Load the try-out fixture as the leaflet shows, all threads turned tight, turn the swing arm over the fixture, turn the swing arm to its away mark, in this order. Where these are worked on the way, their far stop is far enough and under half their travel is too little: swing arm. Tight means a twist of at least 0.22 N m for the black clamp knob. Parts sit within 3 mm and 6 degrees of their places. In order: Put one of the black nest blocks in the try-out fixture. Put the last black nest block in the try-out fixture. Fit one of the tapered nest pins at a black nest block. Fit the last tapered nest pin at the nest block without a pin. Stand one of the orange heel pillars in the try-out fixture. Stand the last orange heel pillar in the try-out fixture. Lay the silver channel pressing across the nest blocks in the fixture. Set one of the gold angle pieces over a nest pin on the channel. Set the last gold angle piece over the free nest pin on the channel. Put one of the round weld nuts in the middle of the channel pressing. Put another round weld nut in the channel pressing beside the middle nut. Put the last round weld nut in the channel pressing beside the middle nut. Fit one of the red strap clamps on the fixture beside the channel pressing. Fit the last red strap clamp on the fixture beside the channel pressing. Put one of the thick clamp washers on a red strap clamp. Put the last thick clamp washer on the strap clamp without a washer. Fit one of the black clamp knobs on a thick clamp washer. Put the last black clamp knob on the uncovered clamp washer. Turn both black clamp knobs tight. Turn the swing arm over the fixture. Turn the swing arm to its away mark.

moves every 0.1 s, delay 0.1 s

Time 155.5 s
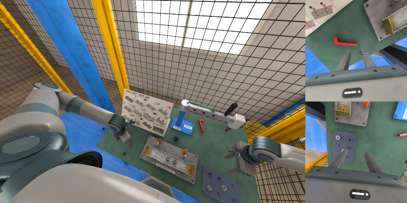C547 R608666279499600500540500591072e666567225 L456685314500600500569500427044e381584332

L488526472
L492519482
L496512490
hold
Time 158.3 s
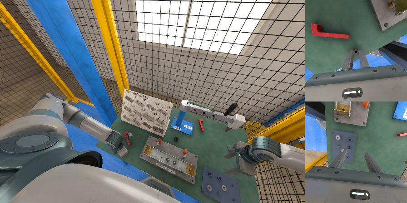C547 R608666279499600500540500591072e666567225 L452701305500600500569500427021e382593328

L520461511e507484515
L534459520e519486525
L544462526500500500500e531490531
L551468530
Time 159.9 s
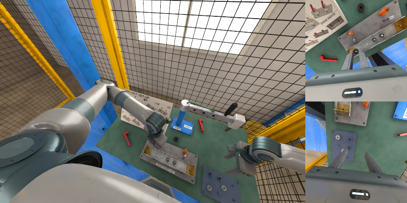C547 R608666279499600500540500591072e665567225 L511663304500600501569501427021e446595354

L523541475
L513546484e514527486
L506544491
L502533496
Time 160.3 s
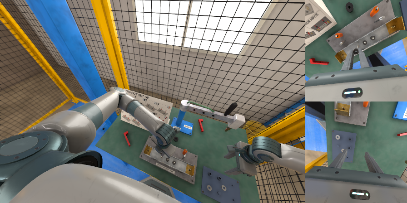C547 R608666279499600500540500591072e665567225 L518675296499600500569501428021e453605350

L500523498
L500514499
hold
hold
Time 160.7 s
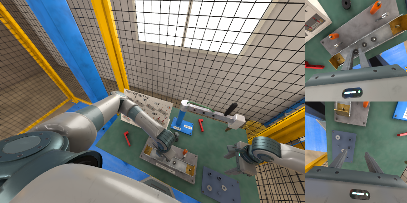C547 R608666279499600500540500591072e665567225 L519682296500600500569500427021e453608348

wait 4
L498501500
hold
hold
L497502499
L497503499
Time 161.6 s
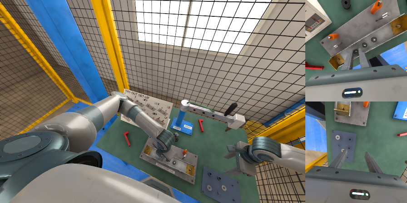C547 R608666279499600500540500591072e665567225 L519683296500600500569500427021e453608348

L497505499
L498506500
L498509500
L498511500
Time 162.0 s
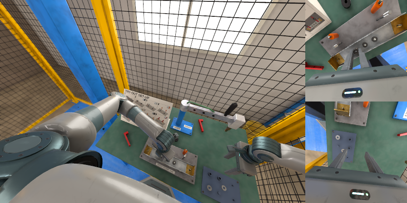C547 R608666279499600500540500591072e665567225 L518684296500600500569500427021e452608347

L498513499
L499514499
L499512499
L498509500
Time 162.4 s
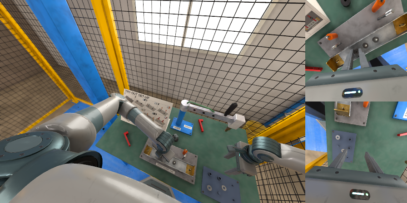C547 R608666279499600500540500591072e665567225 L518688296500600500569500427021e451610346

hold
L498503500
hold
hold
L498502500500500500511
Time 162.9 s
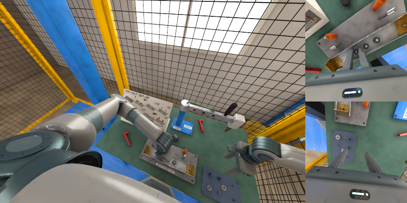C547 R608666279499600500540500591072e665567225 L518689296500600500569500427021e451611346

hold
hold
L499501499
L499496499
